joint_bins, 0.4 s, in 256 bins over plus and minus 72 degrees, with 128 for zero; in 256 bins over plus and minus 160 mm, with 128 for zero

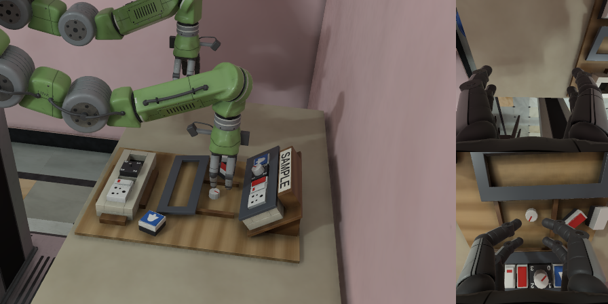R joints -11 24 32 51 128 138 49, 602 -97 69, -1 0 -100, 1 100 0, 32, tips 18 -24 147, 18 24 147, -18 26 147, -18 -24 147. L joints 3 -30 97 50 112 157 -161, 454 220 150, 0 0 -100, 0 -100 0, 126, tips 18 74 147, 18 -74 147, -18 -74 147, -18 74 147. Torso joints 674. Base. Camera 677 -1062 805, -6 82 -56, 99 11 6

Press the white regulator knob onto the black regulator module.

128 127 124 130 132 123 131 68 128 128 128 128 128 128 128 127 128 128 128 128 128 128 128 128 128 128 128 255 128 128 128 128 128 128 128 128 128 128 128 128 128 128 128 128
